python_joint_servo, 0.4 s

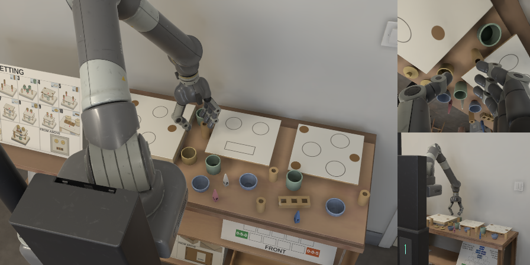R joints -28 58 -31 107 32 39 10, 540 1 138, -10 -8 -99, 65 -76 0, 45, tips 0 -35 176, 30 33 178, 0 33 178, -30 33 178. Torso joints 933. Camera -404 -336 1302, 60 21 -77, 25 -97 -7
arm.servo_j([-0.491, 1.010, -0.537, 1.864, 0.564, 0.682, 0.180])
arm.gripper.move(0.045)
arm.move_thumb(0.000, -0.035, 0.176)
arm.move_index(0.030, 0.033, 0.178)
arm.move_middle(0.000, 0.033, 0.178)
arm.move_ring(-0.030, 0.033, 0.178)
torso.move(0.933)

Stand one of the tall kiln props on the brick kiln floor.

arm.servo_j([-0.464, 1.013, -0.554, 1.849, 0.655, 0.708, 0.298])
arm.move_thumb(0.000, -0.036, 0.176)
